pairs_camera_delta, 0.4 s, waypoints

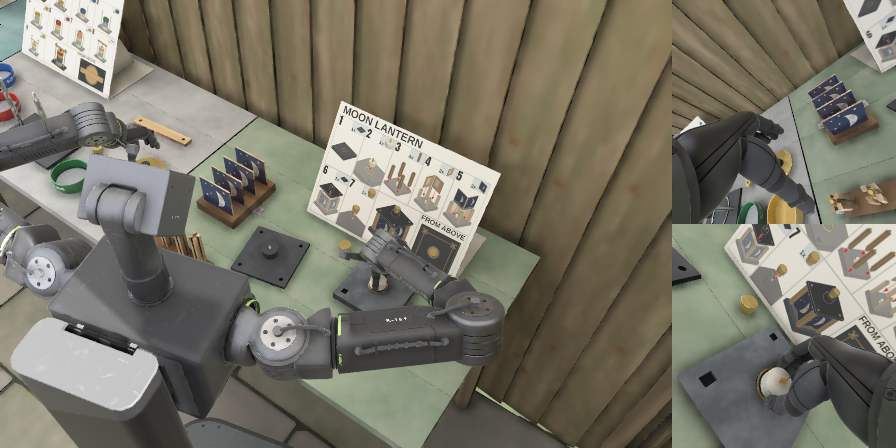R 98 128 1431, -8 76 64, 33 -59 74, 32, tips 13 15 105, 20 60 105, 5 60 105, -8 34 48, -18 34 44. L -434 -147 1411, -1 64 77, -35 72 -60, 81, tips 13 10 103, 18 -89 104, 3 -90 105, -11 -90 102, -24 -88 86. Base. Camera 2020, 1 -65 -76

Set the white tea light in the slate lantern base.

R: position x=+2 y=+0 z=+6 rotation rx=+0.6 ry=+0.1 rz=-0.1 grip=-15 thumb thumb_x=+1 thumb_y=+13 thumb_z=-2 index index_x=-1 index_y=-8 index_z=-2 middle middle_x=+0 middle_y=-6 middle_z=-2 ring ring_x=+0 ring_y=+0 ring_z=+0 little little_x=+0 little_y=+0 little_z=+0 | L: rotation rx=+0.0 ry=+0.0 rz=+0.0 | base forward=+0 left=+0 turn_left=+0.0
